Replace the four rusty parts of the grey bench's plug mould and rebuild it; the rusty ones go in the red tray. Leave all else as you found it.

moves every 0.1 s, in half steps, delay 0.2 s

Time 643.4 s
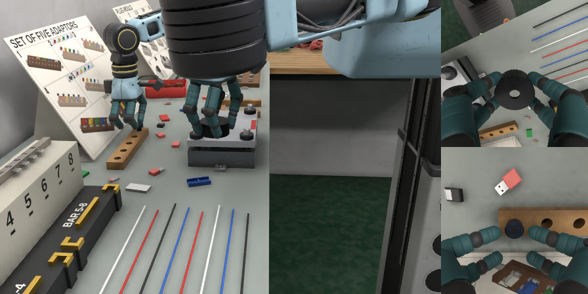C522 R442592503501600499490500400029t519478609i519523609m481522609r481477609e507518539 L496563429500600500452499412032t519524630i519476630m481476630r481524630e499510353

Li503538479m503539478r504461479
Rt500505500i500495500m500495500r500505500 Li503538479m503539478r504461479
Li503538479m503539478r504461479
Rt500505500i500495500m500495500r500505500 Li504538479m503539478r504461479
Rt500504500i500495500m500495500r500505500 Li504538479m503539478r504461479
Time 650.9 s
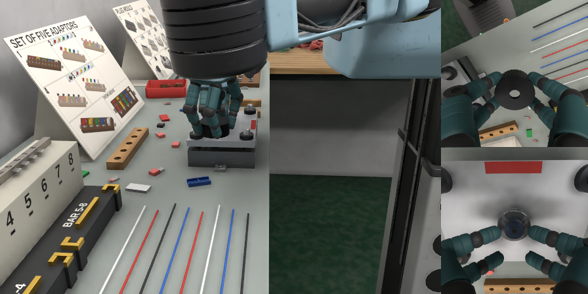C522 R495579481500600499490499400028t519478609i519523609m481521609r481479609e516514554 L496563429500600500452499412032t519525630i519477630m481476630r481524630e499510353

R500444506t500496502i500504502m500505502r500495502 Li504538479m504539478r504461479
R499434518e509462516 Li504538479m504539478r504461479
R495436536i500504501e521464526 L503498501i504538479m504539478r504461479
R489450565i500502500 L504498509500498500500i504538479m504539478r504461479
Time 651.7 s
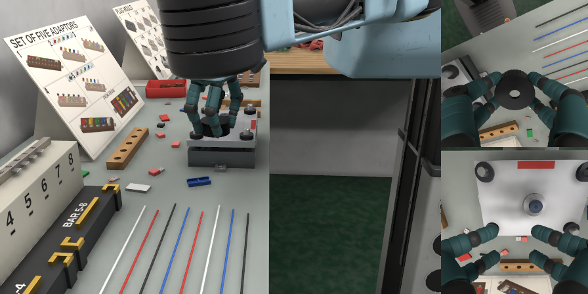C522 R492564495500600499490499400037t519474611i519526611m481526611r481474611e526506564 L496563432500600500454500411032t519525630i519477630m481476630r481524630e497511356

R475500635 L513498607500474500500i504538479m504539478r504461479
R476500633 L515498617502472499500i504538479m504539478r504461479
R475500626 L515498623503470501500i504538479m504539478r504461479
R480500611 L515498623503470501500i504538479m504539478r504461479e482500626
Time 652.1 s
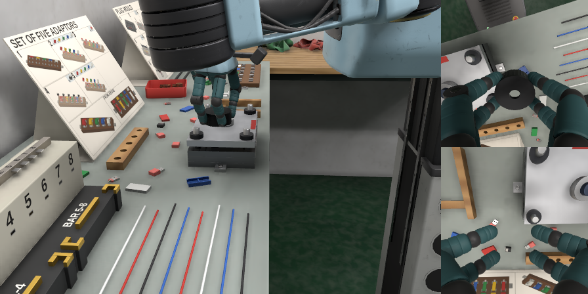C522 R487564518500600499490499400037t519474611i519526611m481526611r481474611e541505572 L497563448500600499467499406032t519525630i519477630m481476630r481524630e490512373

R483500593 L515498623501470502500i504538479m504539478r504461479e491498622
R488498565 L515498612503472501500i504538479m504539478r504461479e501498614
R491498542 L512502601503474501500i504538479m504539478r504461479e508502600
R497498520 L511514575503480501500i504538479m504539478r504461479e510506574
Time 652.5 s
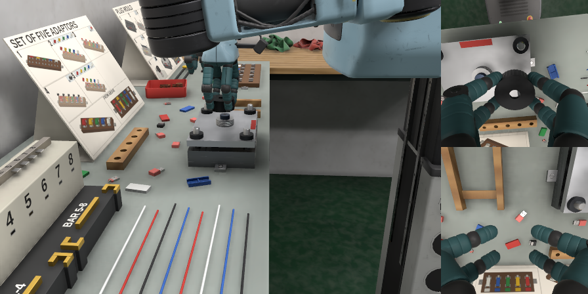C522 R484565535501600499490499400037t519474611i519526611m481526611r481474611e549505575 L499563469500600499484499401032t519525630i519477630m481476630r481524630e487512394

L508526551503486501500i504538479m504539478r504461479
R502498499 L504532526i504538479m504539478r504461479
L502528510i504538479m504539478r504461479
L501518502i504538479m504539478r504461479
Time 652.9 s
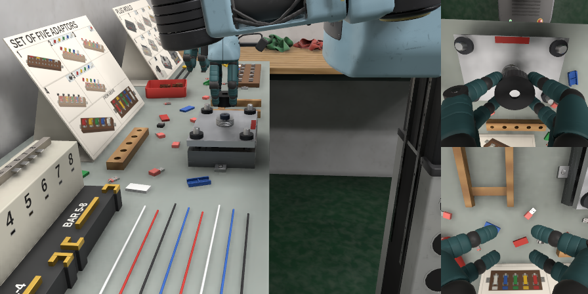C522 R483565538500600499490499400037t519474611i519526611m481526611r481474611e550505575 L501567480500600499493499400032t519525630i519477630m481476630r481524630e489514405

Li504538479m504539478r504461479
Li504538479m504539478r504461479
Li504538479m504539478r504461479
Li504538479m504539478r504461479
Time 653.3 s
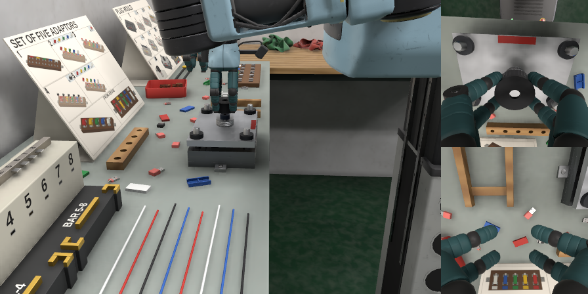C522 R483565538500600499490499400037t519474611i519526611m481526611r481474611e550505575 L500569481500600500493500400032t519525630i519477630m481476630r481524630e489515405

Li504538479m504539478r504461479
Li504538479m504539478r504461479
Li504538479m504539478r504461479
R500498496 Li504538479m504539478r504461479
L502498495i504538479m504539478r504461479
Li504538479m504539478r504461479
Li504538479m504539478r504461479
Li504538479m504539478r504461479
Li504538479m504539478r504461479
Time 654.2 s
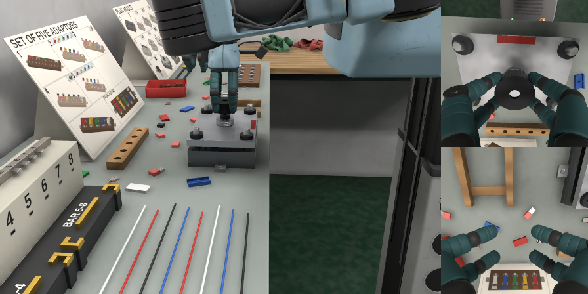C522 R483564537500600499490499400037t519474611i519526611m481526611r481474611e549505575 L500569480500600500493500400032t519525630i519477630m481476630r481524630e489515405

Li504538479m504539478r504461479
L502502499i504538479m504539478r504461479
L500508500i504538479m504539478r504461479
L500516500i504538479m504539478r504461479
L501522497i504538479m504539478r504461479
L501524497i504538479m504539478r504461479
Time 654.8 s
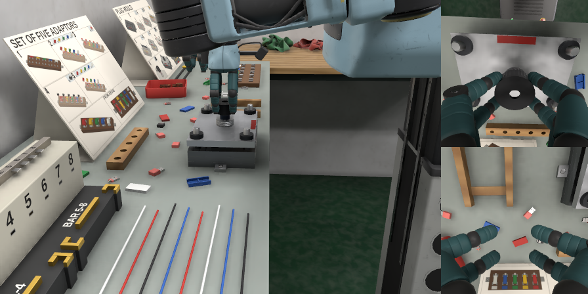C522 R483564537500600499490499400037t519474611i519526611m481526611r481474611e549505575 L500571481500600500493500400032t519525630i519477630m481476630r481524630e489516405

L503522497i504538479m504539478r504461479
L503516497i504538479m504539478r504461479
Li504538479m504539478r504461479
L501502497500526500500i504538479m504539478r504461478
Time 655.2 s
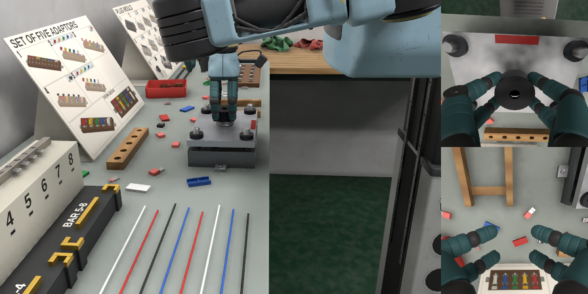C522 R483564537500600499490499400037t519474611i519526611m481526611r481474611e549505575 L500575480500600500493500400032t519525630i519477630m481476630r481524630e490518405

L502502499500572500500i504538479m504539478r504461478
L502502499500616500500i504538479m504539478r504461478
L502502499500642500500i504538479m504539478r504461478e496480501
L502502499500650500500i504538479m504539478r504461478
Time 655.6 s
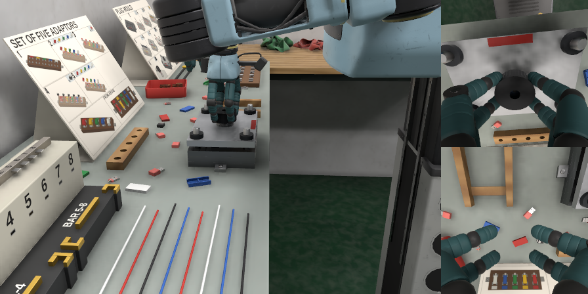C522 R483564537500600499490499400037t519474611i519526611m481526611r481474611e549505575 L500575480500600500462500407032t519525630i519477630m481476630r481524630e490517405

L502502499500652500500i504538479m504539478r504461478
L502502499500652500500i504538479m504539478r504461478
L502502499500652500500i504538479m504539478r504461478
L502502499500652500500i504538479m504539478r504461478e498484501
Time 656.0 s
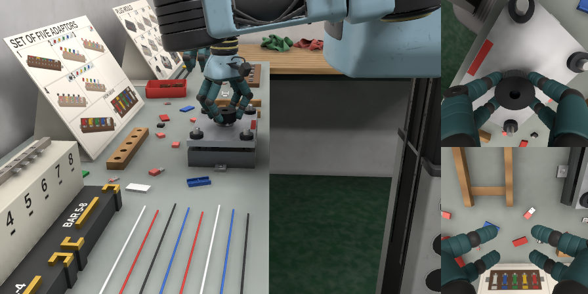C522 R483564537500600499490499400037t519474611i519526611m481526611r481474611e549505575 L500575480500600500405500469032t519525630i519477630m481476630r481524630e489514405

L502502499500652500500i504538479m504539478r504461479
L502500499500654500500i504538479m504539478r504461479
L502500499500654500500i504538479m504539478r504461478
L502500499500652500500i504538479m504539478r504461478
